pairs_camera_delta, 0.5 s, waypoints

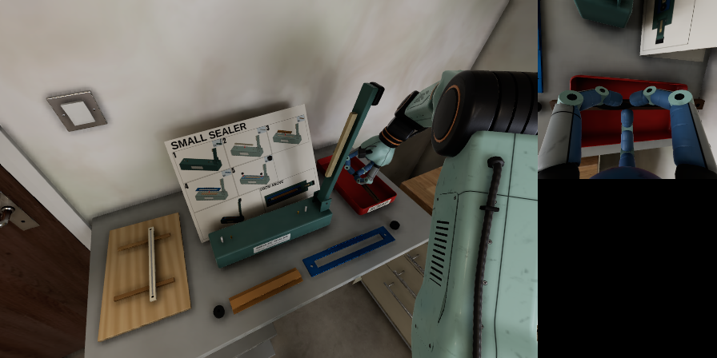R 270 -11 777, -38 63 68, -4 -74 67, 16, tips 0 -16 132, 12 5 132, -16 9 133. Base. Camera 635, 0 -71 -71

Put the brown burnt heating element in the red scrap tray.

position x=-8 y=-13 z=+30 rotation rx=-0.1 ry=+2.4 rz=+4.3 grip=-14 thumb thumb_x=+0 thumb_y=+2 thumb_z=-1 index index_x=-4 index_y=+0 index_z=-2 middle middle_x=+5 middle_y=-3 middle_z=-3 | base forward=+0 left=+0 turn_left=+0.0
